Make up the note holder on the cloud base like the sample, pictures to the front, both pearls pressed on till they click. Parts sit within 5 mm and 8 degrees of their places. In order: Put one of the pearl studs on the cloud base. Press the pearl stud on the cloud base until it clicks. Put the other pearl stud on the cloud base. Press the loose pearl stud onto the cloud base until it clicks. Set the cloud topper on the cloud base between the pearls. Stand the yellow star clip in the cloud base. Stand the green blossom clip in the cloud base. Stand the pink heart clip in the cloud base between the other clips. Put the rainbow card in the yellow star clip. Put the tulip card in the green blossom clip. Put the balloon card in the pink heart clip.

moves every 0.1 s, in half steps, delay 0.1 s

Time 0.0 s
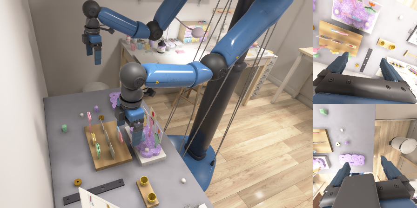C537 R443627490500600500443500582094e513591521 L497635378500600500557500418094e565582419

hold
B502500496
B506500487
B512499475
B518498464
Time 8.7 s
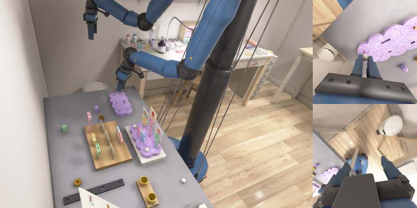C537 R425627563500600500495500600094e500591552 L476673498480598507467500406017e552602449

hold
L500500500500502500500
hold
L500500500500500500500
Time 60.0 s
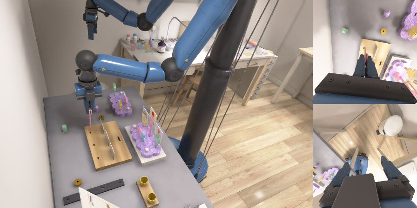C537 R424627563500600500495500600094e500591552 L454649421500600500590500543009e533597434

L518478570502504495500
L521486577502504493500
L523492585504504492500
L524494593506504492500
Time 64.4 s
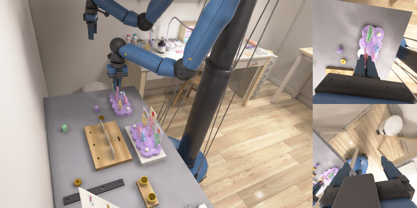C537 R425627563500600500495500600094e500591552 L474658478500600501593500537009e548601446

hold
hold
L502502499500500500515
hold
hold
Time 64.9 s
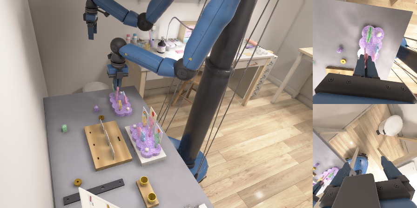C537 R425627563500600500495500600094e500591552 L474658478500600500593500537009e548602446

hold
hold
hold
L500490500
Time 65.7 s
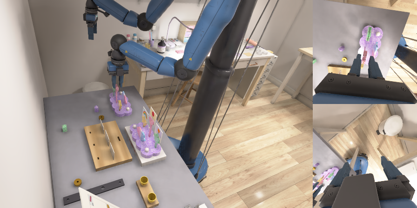C537 R425627563500600500495500600094e500591552 L474653477500600500593500537024e548602446

L487478414500498500500
L484504400500496500500
L483522396499496498500
L483534398497496499500
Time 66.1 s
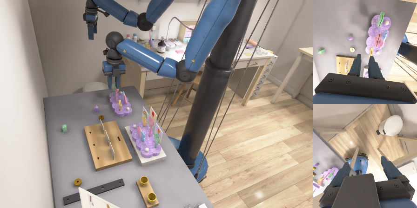C537 R425627563500600500495500600094e500591552 L471647459499600501592500538024e548602443

L485542402498496501500
L486550405498496501500
L485558410498496501500
L487562422498496501500
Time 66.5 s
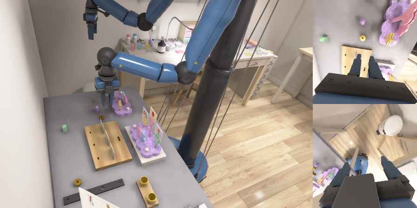C537 R425627563500600500495500600094e500591552 L468656437500600500591499541024e547602439

L493564445
L496560470
L498552488
L499538498
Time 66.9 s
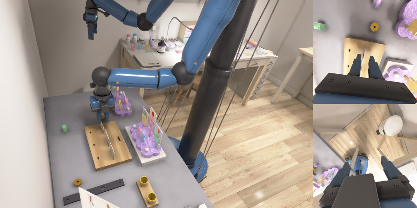C537 R424627563500600500495500600094e500591552 L466670425501600500590499543024e544601436

L500518500
L500504500501500502500
hold
hold
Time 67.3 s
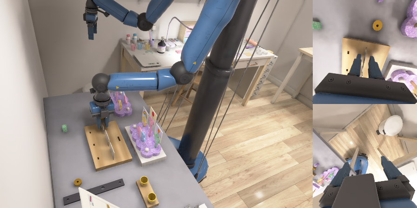C537 R425627563500600500495500600094e500591552 L466675424500600500590500543024e544601436

hold
L500500500500500500476
hold
hold
hold
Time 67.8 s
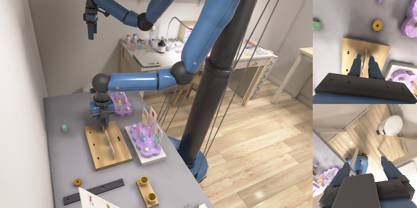C537 R425627563500600500495500600094e500591552 L466675424500600500590500543024e544601436

hold
hold
L500492500
L501476502
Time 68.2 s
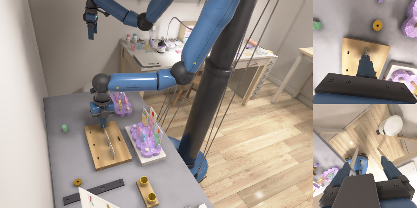C537 R425627563500600500495500600094e500591552 L466675424500600500590500543000e544601436

L503460508
L507446519
L514442535
L522444550
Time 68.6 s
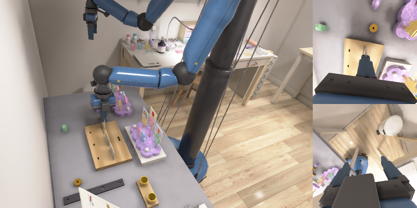C537 R424627563500600500495500600094e500591552 L467665427499600500590501543000e546601437

L529450560499502498500
L534458567499504498500
L537466576502506499500
L538472584502506499500
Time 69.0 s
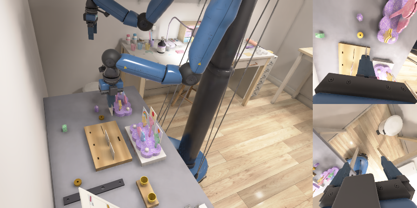C537 R425627563500600500495500600094e500591552 L473654441500600499591500541000e552603439

L537482587500506500500
L530494579500506500500
L519502561
L509508539
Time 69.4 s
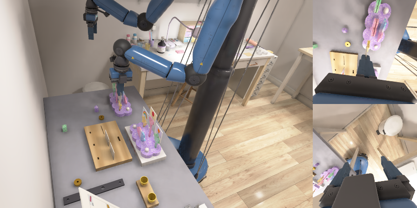C537 R425627563500600500495500600094e500591552 L481651459499600499593501537000e558603441

L505510521
hold
hold
hold
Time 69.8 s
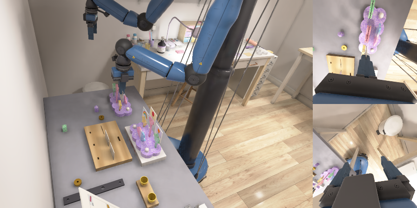C537 R424627563500600500495500600094e500591552 L482653463500600500593500537000e558603441

hold
hold
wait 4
L498500501
L494502500
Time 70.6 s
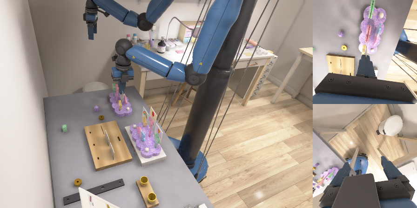C537 R425627563500600500495500600094e500591552 L482653463500600500593500537000e558603441

L491504499
L493506498
L497508499
L500508500
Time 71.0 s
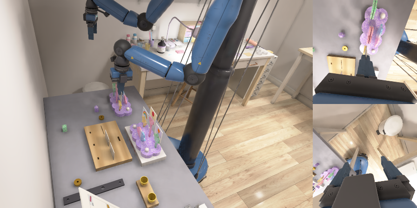C537 R424627563500600500495500600094e500591552 L480654462500600500593500537000e557603441

L502510499
L502510499
L500510500
L500508500
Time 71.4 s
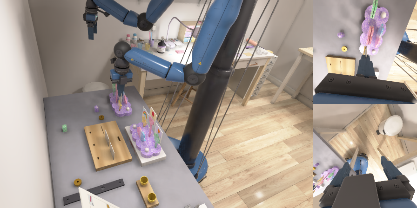C537 R425627563500600500495500600094e500591552 L480656462500600500593500537000e557603441

L500508500
L500510500
L500510500
L500508500
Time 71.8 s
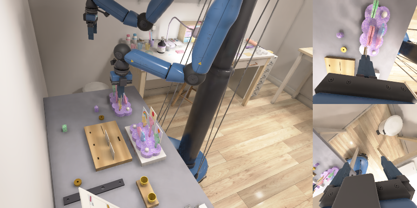C537 R425627563500600500495500600094e500591552 L480659462500600500593500537000e557603441

L500508500502500499500
L500510500
L500508500500500500500
L500504500
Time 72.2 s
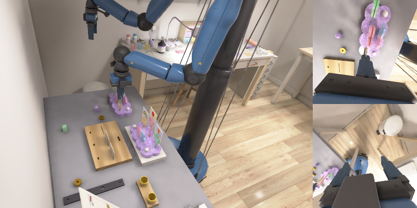C537 R425627563500600500495500600094e500591552 L480661462500600500593500537000e557603441

L500502500
hold
hold
hold
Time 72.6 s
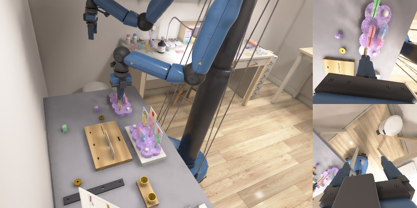C537 R425627563500600500495500600094e500591552 L480661462500600500593500537000e557603441

hold
hold
hold
hold
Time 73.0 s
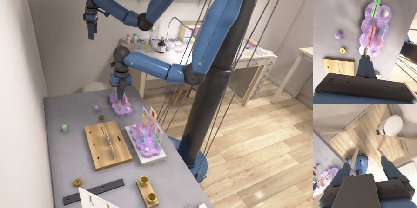C537 R425627563500600500495500600094e500591552 L480661462500600500593500537000e557603441

hold
hold
hold
hold
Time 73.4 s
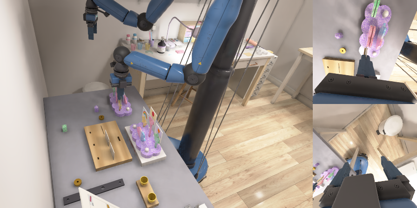C537 R425627563500600500495500600094e500591552 L480661462500600500593500537000e557603441

hold
hold
hold
L500500500500500500524
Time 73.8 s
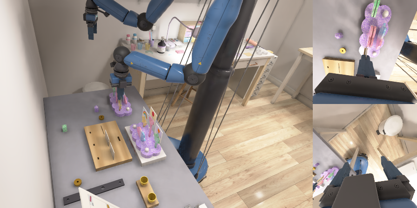C537 R425627563500600500495500600094e500591552 L480661462500600500593500537000e557603441

hold
hold
hold
hold
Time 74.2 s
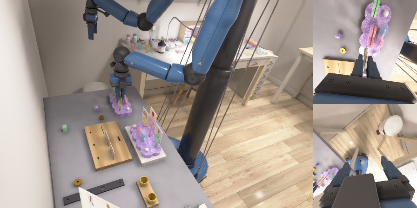C537 R425627563500600500495500600094e500591552 L480661462500600500593500537023e557603441

hold
L502498499
L502482499
L502462499
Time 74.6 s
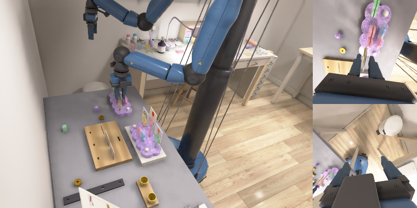C537 R425627563500600500495500600094e500591552 L480661462500600500593500537024e557603441

L498452477
L494452447
L493466420500498500500
L491486401500496500500
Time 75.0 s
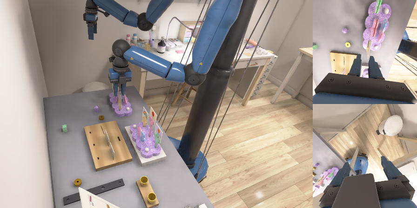C537 R425627563500600500495500600094e500591552 L479651455500600501593500537024e557603441

L489506396
L489518396497496499500
L488528398497496499500
L487536403498496501500
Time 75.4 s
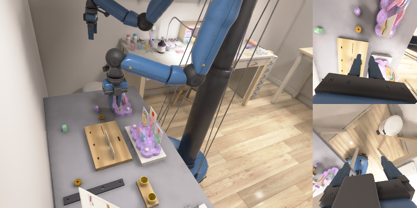C537 R425627563500600500495500600094e500591552 L477652432500600501592500540024e556603439

L488546407498496501500
L490554410498496501500
L492558429498496501500
L494558453
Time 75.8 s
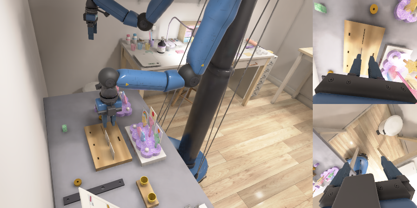C537 R425627563500600500495500600094e500591552 L474663412500600500590500543024e551602435

L496554478
L498546494
L500530500
hold
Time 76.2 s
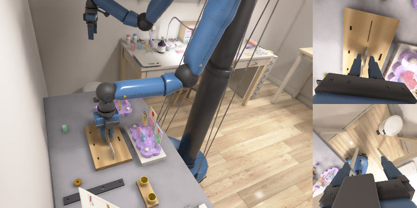C537 R424627563500600500495500600094e500591552 L474674407500600500590500543024e548602433

hold
hold
hold
L500500500500500500476
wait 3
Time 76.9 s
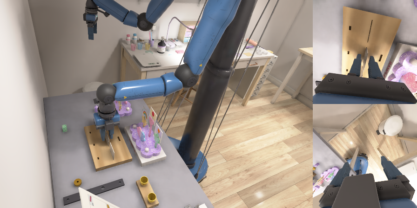C537 R425627563500600500495500600094e500591552 L474675407500600500590500543024e548602433

hold
hold
hold
hold
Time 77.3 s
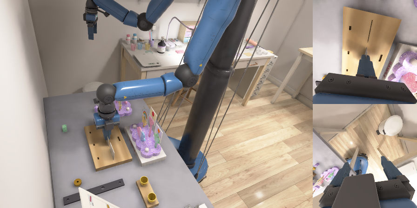C537 R425627563500600500495500600094e500591552 L474675407500600500590500543000e548602433

L500494500
L500480500
L501462504
L502446518
L503440539
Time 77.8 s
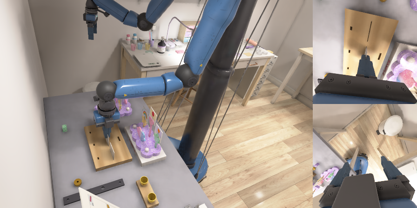C537 R424627563500600500495500600094e500591552 L474670408500600500590500543000e549602434

L500444566500502500500
L495452582
L489462584502502499500
L486468581502502499500
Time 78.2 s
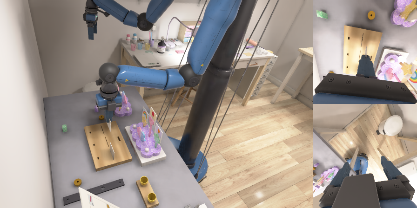C537 R425627563500600500495500600094e500591552 L473658421500600499591501542000e552602437

L483470578
L483474578500502500500
L484474580500504500500
L484474582
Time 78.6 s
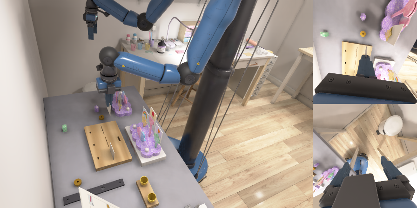C537 R424627563500600500495500600094e500591552 L470652438500600499591500541000e550602439

L482472589502502499500
L482470595502502499500
L485472596502504499500
L489474597
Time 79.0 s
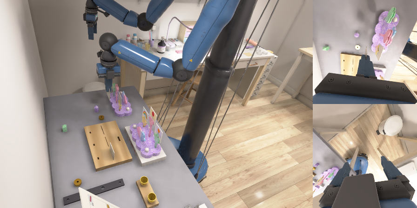C537 R425627563500600500495500600094e500591552 L466645458500600499592500539000e543601443

L494474598500502500500
L501480595
L512496589502502499500
L518514576
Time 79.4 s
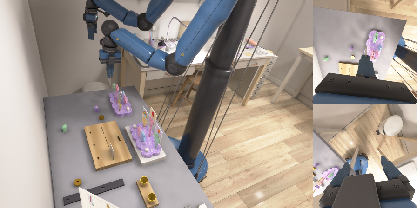C537 R424627563500600500495500600094e500591552 L465640480500600499593500537000e537598451

L517530555
L514538533
L509532514
L504522505
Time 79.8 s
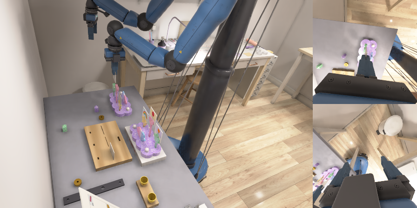C537 R425627563500600500495500600094e500591552 L469646493501600500593500537000e537598454

hold
L500502500
L499498498501500502500
hold
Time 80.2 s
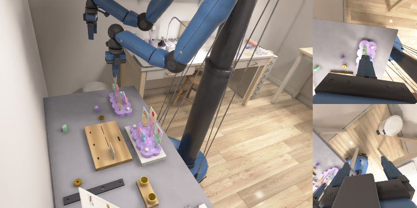C537 R425627563500600500495500600094e500591552 L469649493501600500593500537000e538598454

hold
L500500500
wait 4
L496502501
L494504500
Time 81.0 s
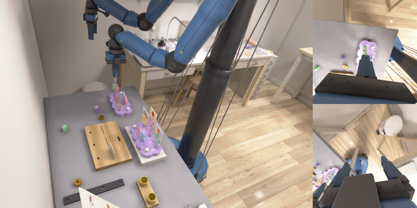C537 R425627563500600500495500600094e500591552 L469649493500600500593500537000e538598454

L496506499
L500508500
L500510500
L500510500
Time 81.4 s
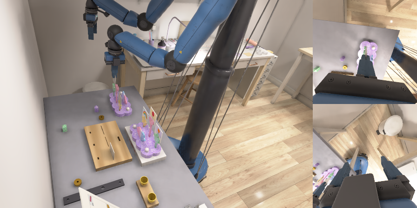C537 R424627563500600500495500600094e500591552 L468650493500600500593500537000e538598454

L500510500
L502510499
L502510499
L500510500
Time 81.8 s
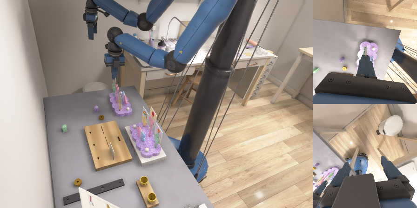C537 R425627563500600500495500600094e500591552 L468653493500600500593500537000e538598454

L500510500
L500510500
L500510500
L500508500
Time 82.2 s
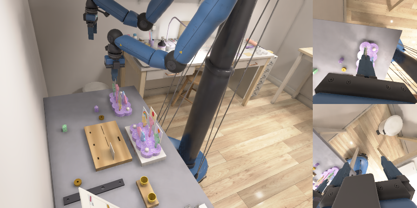C537 R425627563500600500495500600094e500591552 L468655493500600500593500537000e538598454

L500504500
hold
hold
hold
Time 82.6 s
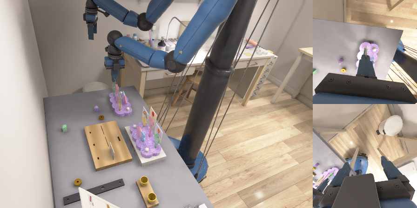C537 R425627563500600500495500600094e500591552 L468656493500600500593500537000e538598454

L500500500500500500524
hold
hold
hold
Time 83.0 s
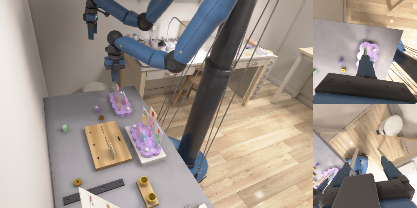C537 R425627563500600500495500600094e500591552 L468657493500600500593500537000e538598454

hold
hold
hold
L502482499
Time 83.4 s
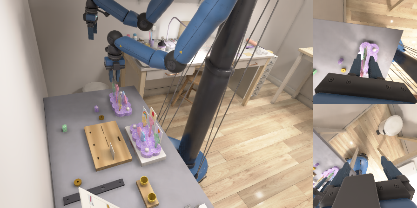C537 R425627563500600500495500600094e500591552 L468656493500600500593500537024e538598454

L502460499
L503446480
L507442453
L511458424499498498500
